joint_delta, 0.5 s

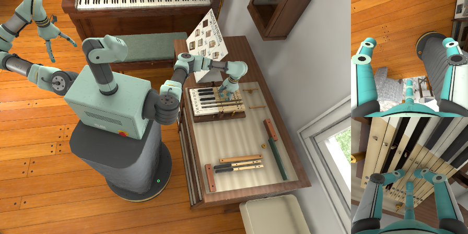R joints 74 -5 86 92 65 114 32, 431 -491 74, -4 0 -100, 91 40 -4, 24, tips 0 -21 146, 17 10 146, -17 10 146. L joints 130 89 -101 123 -135 151 -76, 289 455 300, 0 0 -100, 64 -77 0, 142, tips 0 82 147, 71 -41 147, -71 -41 147. Torso joints 335. Base. Camera -339 -325 1082, 47 8 -88, 27 -96 5

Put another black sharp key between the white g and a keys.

R579569518555422500373502t500500500i501501500m499501500 L500500500501500501501500 B500500500
